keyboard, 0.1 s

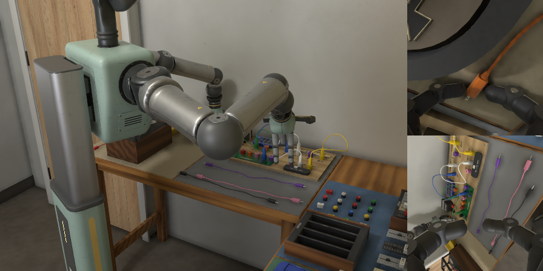R 247 564 1291, 20 71 68, -10 71 -70, 16, tips 0 -18 129, 23 102 129, 0 16 131, -23 101 131. L 46 853 1926, 6 99 -10, 17 9 98, 21, tips 0 20 128, 23 -103 129, 0 -18 131, -23 -100 132. Base. Camera 849, -1 40 92, 100 3 0

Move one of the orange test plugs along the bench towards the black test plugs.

L> x1 middle 0 1 0
